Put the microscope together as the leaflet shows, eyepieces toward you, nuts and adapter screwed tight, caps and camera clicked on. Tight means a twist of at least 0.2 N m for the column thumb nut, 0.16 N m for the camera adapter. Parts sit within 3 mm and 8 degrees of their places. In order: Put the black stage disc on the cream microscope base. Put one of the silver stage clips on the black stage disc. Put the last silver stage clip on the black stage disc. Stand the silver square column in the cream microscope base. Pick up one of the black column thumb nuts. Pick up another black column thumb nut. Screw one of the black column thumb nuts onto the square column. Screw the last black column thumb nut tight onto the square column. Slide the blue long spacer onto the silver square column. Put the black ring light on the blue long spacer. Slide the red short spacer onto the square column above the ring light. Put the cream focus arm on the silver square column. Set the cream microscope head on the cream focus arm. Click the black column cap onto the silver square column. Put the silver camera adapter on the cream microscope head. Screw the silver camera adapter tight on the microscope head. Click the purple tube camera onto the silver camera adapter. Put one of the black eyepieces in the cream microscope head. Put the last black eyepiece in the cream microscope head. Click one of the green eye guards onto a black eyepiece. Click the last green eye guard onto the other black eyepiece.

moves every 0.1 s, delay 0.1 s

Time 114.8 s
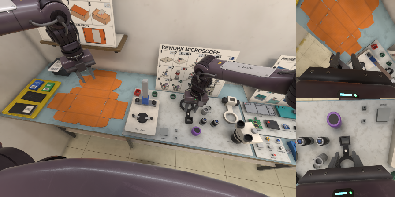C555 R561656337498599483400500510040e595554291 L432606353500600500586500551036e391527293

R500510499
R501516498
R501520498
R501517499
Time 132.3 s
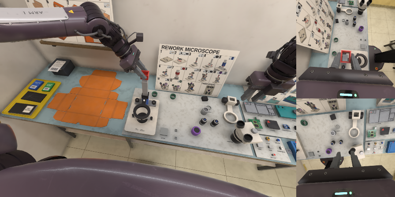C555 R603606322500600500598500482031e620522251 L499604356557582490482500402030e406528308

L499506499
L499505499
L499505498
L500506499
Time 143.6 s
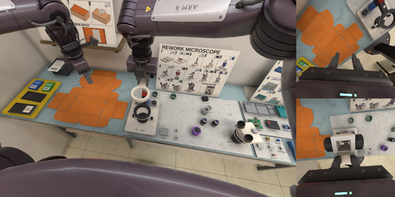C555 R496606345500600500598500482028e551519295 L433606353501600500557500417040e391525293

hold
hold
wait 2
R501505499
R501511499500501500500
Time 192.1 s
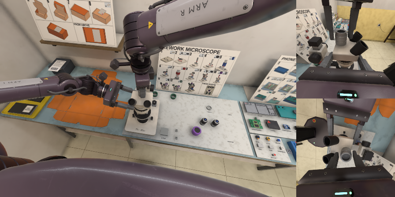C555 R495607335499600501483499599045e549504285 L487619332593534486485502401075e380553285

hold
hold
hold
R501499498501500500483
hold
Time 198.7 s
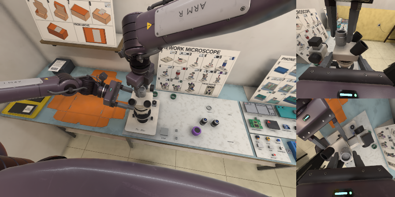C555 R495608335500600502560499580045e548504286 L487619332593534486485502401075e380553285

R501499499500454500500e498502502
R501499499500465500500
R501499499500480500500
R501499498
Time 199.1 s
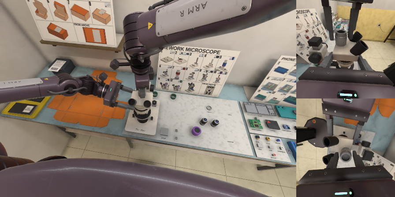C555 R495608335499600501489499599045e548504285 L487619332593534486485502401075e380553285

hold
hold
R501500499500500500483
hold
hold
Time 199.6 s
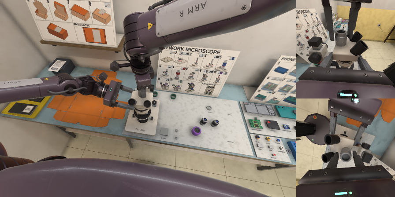C555 R495608335499600501478499597045e548503285 L487619332593534486485502401075e380553285

R501499498
hold
hold
R501499498501502500492
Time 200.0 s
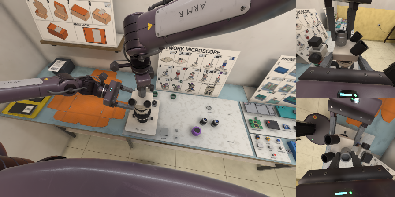C555 R495608335499600501478499597035e548503285 L487619332593534486485502401075e380553285

R501499498500514500500
R501499498500529500500
R501499498500542500500
R501499498500551501500
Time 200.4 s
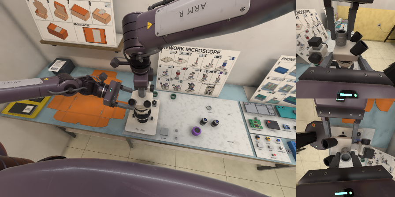C555 R495608335500600501509499600035e549505286 L487619332593534486485502401075e380553285

R501499498501555501500
R501499498500556500500
R501499498500556500500
R501499498501556500500
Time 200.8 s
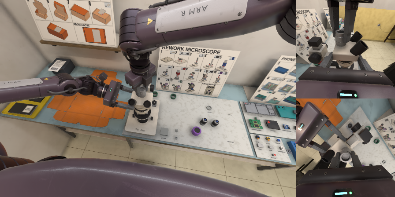C555 R495608335500600501580499560035e553511291 L487619332593534486485502401075e380553285

R502499498500556500500
R502499498500556500500
R502499498500556500500e497507503
R501499498500555500500e494499499
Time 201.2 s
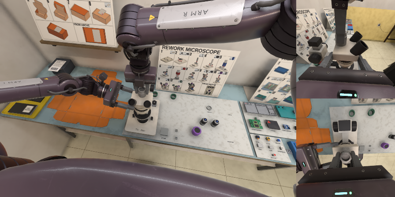C555 R495608335500600501597500477035e556518295 L487619331593534486485502401075e380553285

R501499498500555499500e495500500
R501499498500556500500e495501501
R502499498500556500500e495500500
R502499498500556500500e496501500
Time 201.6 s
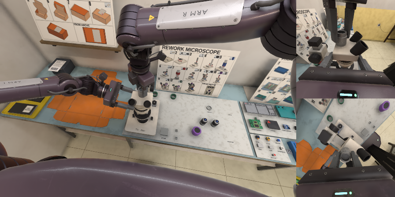C555 R495608335500600500546500411035e556518295 L487619332593534486485502401075e380553285

R502499498500556500500e496502501
R502499498499556500500e496502501
R502499498499556500500e497502501
R501499498500556500500e497502501
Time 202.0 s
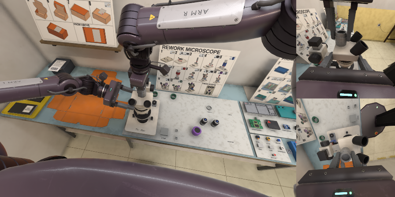C555 R495608335500600500473500404035e556518295 L487619332593534486485502401075e380553285

R501499498500555500500e497500500
R501499498500554500500e498503501
R501499498500546500500
R501499498500535500500
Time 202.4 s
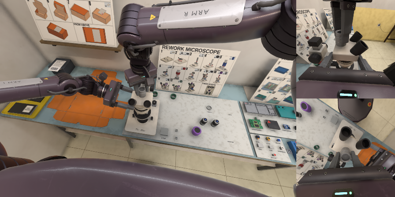C555 R495608335500600500406500465035e557518295 L487619332593534486485502401075e380553285

R502499498500520500500
hold
R501499498500501500500
hold
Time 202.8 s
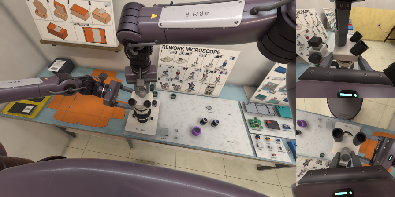C555 R495608335499600501401500490035e558521296 L487619332593534486485502401075e380553285

R501499498500500500514
R501499498500500500510
hold
hold
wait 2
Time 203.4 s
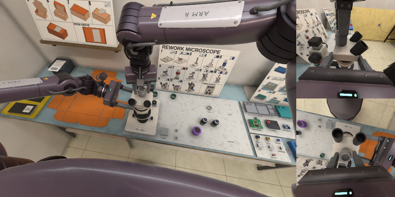C555 R495608335500600500401500490045e557521296 L487619332593534486485502401075e380553285

R502499499500498500500
R502499499500486500500
R501499498500471500500e494491496
R500499498500457500500
R501499498500448500500
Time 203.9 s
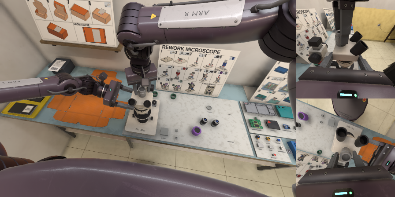C555 R495608335500600500405500468045e557519295 L487619332593534486485502401075e380553285

R501500498500445500500e490486492
R501499499500445500500
R501498499500444500500
R501499498500444500500
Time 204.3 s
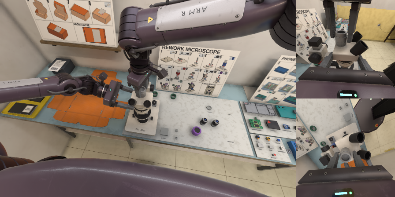C555 R495608335500600500460500408045e553513292 L487619332593534486485502401075e380553285

R502500498501445500500e488486490
R501499499501445500500
R501499499500444500500
R501499499500445500500e493496496
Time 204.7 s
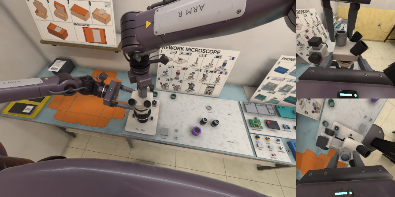C555 R495608335501600500544500410045e549507288 L487619332593534486485502401075e380553285

R501499498500445500500e497500500
R501499498500444500500e499502501
R501499499501444500500e499502501
R501499499501445500500e499502501
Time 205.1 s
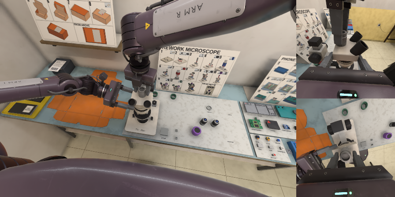C555 R495608335501600500597499475045e548505286 L487619332593534486485502401075e380553285

R501499498500444500500e498501500
R501500498500444500500e497500500
R501500499500444500500e498500500
R501499499500445500500e499502501
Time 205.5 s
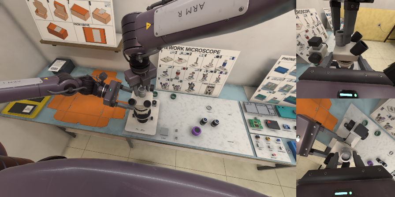C555 R495608335500600501582499557045e548504286 L487619332593534486485502401075e380553285

R502499499500445500500e499502502
R501499499500446500500e500502502
R501499498501454500500e498502501
R501499498501465500500e499503502
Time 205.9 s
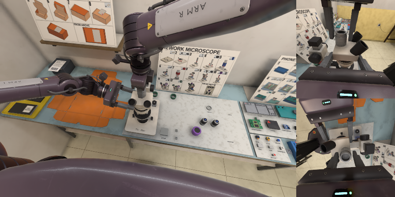C555 R495608335500600501521499598045e548505286 L487619332593534486485502401075e380553285

R501499499500480500500
hold
hold
hold
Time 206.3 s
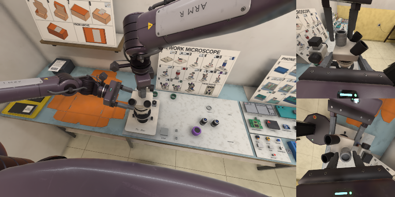C555 R495608335499600501477499597045e549505286 L487619332593534486485502401075e380553285

R502499498500500500483
hold
hold
hold
hold
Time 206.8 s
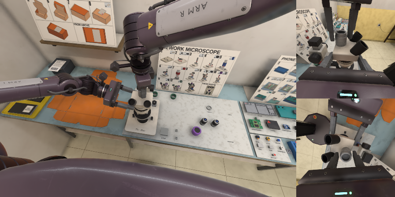C555 R495608335499600501477499597045e549504286 L487619332593534486485502401075e380553285

hold
R501499498500508500500
R501499498500521500500
R501499498500535500500
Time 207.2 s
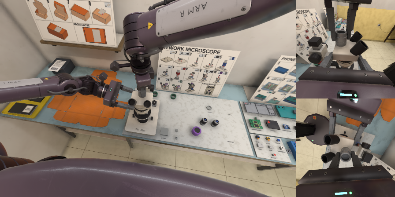C555 R495608335500600501482499598035e549505286 L487619332593534486485502401075e380553285

R501499498500547500500
R501499498500554501500
R501499498500555501500
R501499498500555500500
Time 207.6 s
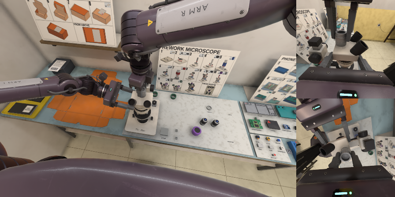C555 R495608335500600501548499588035e553510290 L487619332593534486485502401075e380553285

R501499499500556500500
R501499499500556500500
R501499499501555500500
R501499498501555500500e498506503
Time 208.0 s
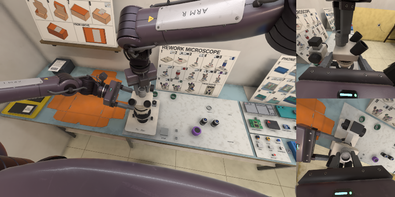C555 R495608335500600501598499521035e555517294 L487619332593534486485502401075e380553285

R501499499500556500500e495498499
R501499498500556500500e495500500
R502499498500555500500e496501500
R502499498500550500500e496500500
